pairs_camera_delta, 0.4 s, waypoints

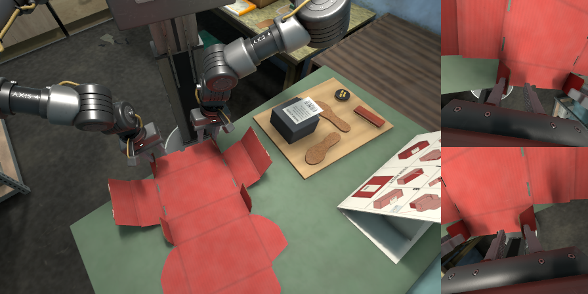R -199 24 764, 25 45 85, -90 44 3, 38. L -43 -31 794, -13 60 79, -92 22 -32, 38. Base. Camera 727, -5 -54 -84

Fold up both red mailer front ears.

R: position x=-6 y=+2 z=-4 rotation rx=-0.6 ry=-1.6 rz=+1.0 | L: position x=+7 y=-4 z=-2 rotation rx=+1.2 ry=+1.4 rz=-1.1 | base forward=+0 left=+0 turn_left=+0.0
